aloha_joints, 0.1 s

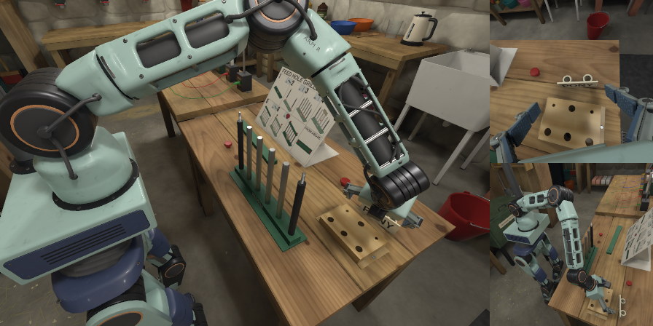R joints 10 68 -36 85 96 52 63, 642 -252 102, 53 20 -82, 33 -94 -1, 138. Torso joints 445. Base. Camera 124 -415 621, 37 66 -65, 86 -50 -1
[0.176, 1.186, -0.624, 1.481, 1.681, 0.912, 1.104, 1.00, 0.445, 0.000, 0.000, 0.000]

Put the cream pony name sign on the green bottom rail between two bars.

[0.159, 1.210, -0.571, 1.523, 1.892, 0.778, 1.079, 1.00, 0.445, 0.000, 0.000, 0.000]
